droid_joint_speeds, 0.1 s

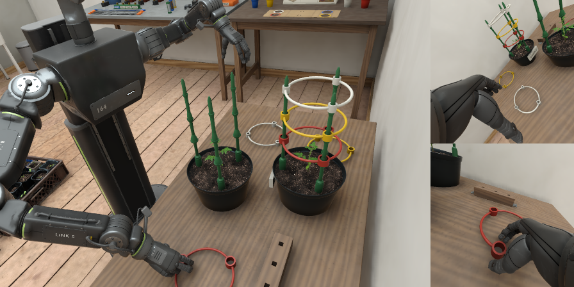R joints 56 55 -86 93 53 -25 58, 545 -195 17, -3 42 -91, 100 6 -1, 44, tips 13 11 105, 19 67 106, 5 67 105, -8 34 56, -18 33 50. L joints -66 58 96 139 90 -81 17, 296 416 312, 0 0 -100, -100 0 0, 81, tips 13 10 103, 18 -89 104, 3 -90 105, -11 -90 102, -24 -88 86. Torso joints 647. Base. Camera 943 -407 737, -55 56 -62, 77 63 -11

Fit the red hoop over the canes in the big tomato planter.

[0.00, 0.00, 0.00, 0.00, 0.00, 0.00, 0.00, 0.56, 0.000, 0.000, 0.000, 0.000, -0.012, 0.000, 0.000, -0.012, 0.000, 0.000, 0.000, 0.000, 0.000, 0.000, 0.000, 0.00, 0.00, 0.00, 0.00, 0.00, 0.00, 0.00, 0.00, 0.000, 0.000, 0.000, 0.000, 0.000, 0.000, 0.000, 0.000, 0.000, 0.000, 0.000, 0.000, 0.000, 0.000, 0.000, 0.000, 0.000, 0.000, 0.00]
